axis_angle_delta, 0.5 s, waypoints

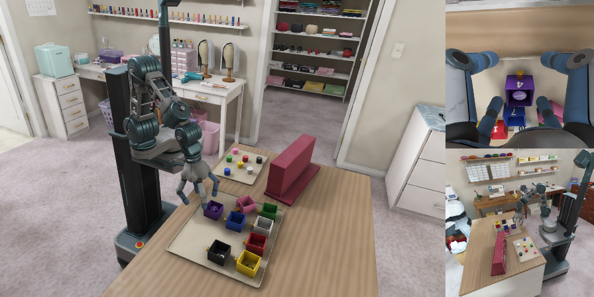R 376 -259 66, 19 0 -98, 71 69 13, 88, tips 0 -54 158, 53 0 158, 0 53 158, -54 0 158. Base. Camera 765 -960 744, -35 79 -50, 90 43 5

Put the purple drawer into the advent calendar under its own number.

position: -0.2 0.0 -0.1; rotation: 0.62 -0.72 0.31 0.2; gripper: 9.4; thumb: 0.0 -0.3 0.0; index: 0.3 0.0 0.0; middle: 0.0 0.3 0.0; ring: -0.3 0.0 0.0
base: 0.0 0.0 0.0
